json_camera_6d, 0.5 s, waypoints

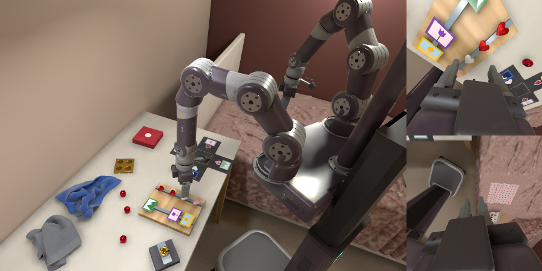R 378 -140 1229, -9 77 63, 19 -61 77, 20. L -81 206 1052, -9 76 64, -24 -64 73, 70. Base. Camera 1676, 9 -77 -63
{"right": {"position": [0.378, -0.140, 1.229], "rotation": [-0.977, -0.189, 0.096, 0.193, -0.609, 0.770], "gripper": 0.020}, "left": {"position": [-0.081, 0.206, 1.052], "rotation": [-0.966, 0.086, -0.242, -0.240, -0.641, 0.729], "gripper": 0.070}, "base": [0.000, 0.000, 0.000]}

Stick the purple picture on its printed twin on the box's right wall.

{"right": {"position": [0.378, -0.140, 1.229], "rotation": [-0.977, -0.188, 0.096, 0.193, -0.610, 0.769], "gripper": 0.020}, "left": {"position": [-0.108, 0.276, 0.985], "rotation": [-0.928, -0.296, 0.229, 0.364, -0.572, 0.735], "gripper": 0.070}, "base": [0.000, 0.000, 0.000]}
